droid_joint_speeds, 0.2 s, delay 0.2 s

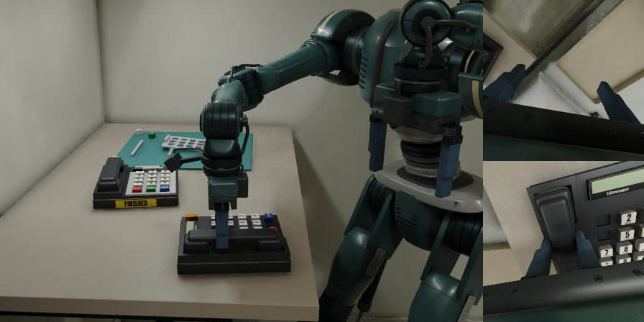R joints 76 0 -78 57 -109 92 83, 537 31 61, 1 0 -100, -47 -88 0, 35. L joints 123 66 -109 112 106 -96 45, 397 309 238, 0 0 -100, 0 100 0, 110. Torso joints 412. Base. Camera 980 802 497, -50 -80 -32, -85 53 1

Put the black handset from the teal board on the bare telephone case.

[0.00, 0.00, 0.00, -0.01, 0.00, 0.00, 0.00, 0.54, 0.00, 0.00, 0.00, 0.00, 0.00, 0.00, 0.00, 0.00, 0.000, 0.000, 0.000, 0.00]
